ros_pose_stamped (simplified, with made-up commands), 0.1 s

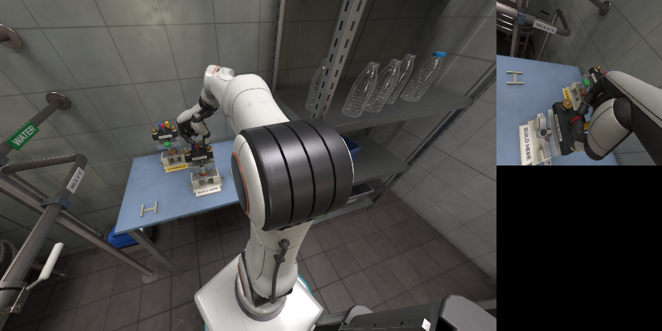R 560 -91 1037, 1 0 -100, 91 42 1, 1, tips 24 49 154, 26 80 156, 9 64 90, -14 61 79, -32 59 72. Base. Camera 2 103 1462, 54 -46 -70, -65 -76 0
pose: {position: {x: 0.5599, y: -0.0906, z: 1.0375}, orientation: {x: 0.537, y: 0.844, z: 0.000, w: 0.005}}
gripper: {position: 0.0011}
thumb: {thumb_x: 0.0238, thumb_y: 0.0494, thumb_z: 0.1539}
index: {index_x: 0.0261, index_y: 0.0798, index_z: 0.1557}
middle: {middle_x: 0.0092, middle_y: 0.0637, middle_z: 0.0896}
ring: {ring_x: -0.0141, ring_y: 0.0613, ring_z: 0.0794}
little: {little_x: -0.0316, little_y: 0.0594, little_z: 0.0721}
base: {forward: 0.0000, left: 0.0000, turn_left: 0.000}

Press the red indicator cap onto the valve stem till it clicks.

pose: {position: {x: 0.5578, y: -0.0905, z: 1.0216}, orientation: {x: 0.536, y: 0.844, z: -0.002, w: 0.000}}
gripper: {position: 0.0001}
thumb: {thumb_x: 0.0251, thumb_y: 0.0617, thumb_z: 0.1497}
index: {index_x: 0.0278, index_y: 0.0698, index_z: 0.1522}
middle: {middle_x: 0.0092, middle_y: 0.0637, middle_z: 0.0898}
ring: {ring_x: -0.0142, ring_y: 0.0616, ring_z: 0.0792}
little: {little_x: -0.0311, little_y: 0.0594, little_z: 0.0719}
base: {forward: 0.0000, left: 0.0001, turn_left: 0.000}
